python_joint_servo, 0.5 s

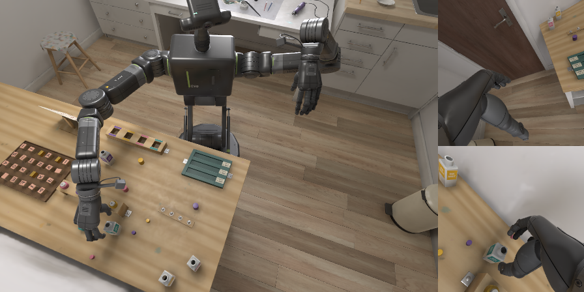R joints 102 35 -86 52 73 -62 27, 736 -317 111, 0 0 -100, 99 -11 0, 58, tips 15 10 124, 24 83 126, 6 83 125, -10 40 66, -22 40 59. L joints 156 79 -92 118 102 -104 40, 350 352 335, 0 0 -100, -100 0 0, 96, tips 15 12 123, 21 -106 124, 4 -106 125, -13 -107 122, -28 -104 102. Torso joints 187. Base. Camera 925 59 901, -55 2 -84, 0 100 2
right.servo_j([1.785, 0.604, -1.509, 0.909, 1.270, -1.083, 0.472])
right.gripper.move(0.058)
right.move_thumb(0.015, 0.010, 0.124)
right.move_index(0.024, 0.083, 0.126)
right.move_middle(0.006, 0.083, 0.125)
right.move_ring(-0.010, 0.040, 0.066)
right.move_little(-0.022, 0.040, 0.059)
left.servo_j([2.720, 1.376, -1.599, 2.056, 1.778, -1.812, 0.705])
left.gripper.move(0.096)
left.move_thumb(0.015, 0.012, 0.123)
left.move_index(0.021, -0.106, 0.124)
left.move_middle(0.004, -0.106, 0.125)
left.move_ring(-0.013, -0.107, 0.122)
left.move_little(-0.028, -0.104, 0.102)
torso.move(0.187)
base.move(0.000, 0.000, 0.000)

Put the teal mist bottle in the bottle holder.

right.servo_j([1.745, 0.611, -1.509, 0.920, 1.250, -1.048, 0.486])
right.gripper.move(0.048)
right.move_thumb(0.015, 0.015, 0.124)
right.move_index(0.024, 0.078, 0.126)
right.move_middle(0.006, 0.078, 0.125)
right.move_little(-0.021, 0.040, 0.059)
